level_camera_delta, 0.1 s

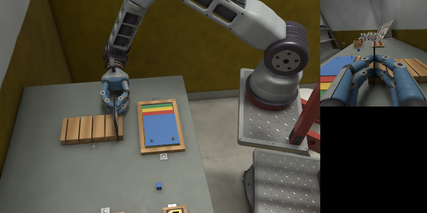R -142 738 659, 10 10 -99, -99 0 -10, 0, tips 18 -4 146, 18 8 146, -18 7 147, -18 -5 147. Base. Camera 1660, 0 74 67, 100 0 0

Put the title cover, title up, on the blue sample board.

R500496500500500500501t500528480i500461471m500459469r500541468 B500500500
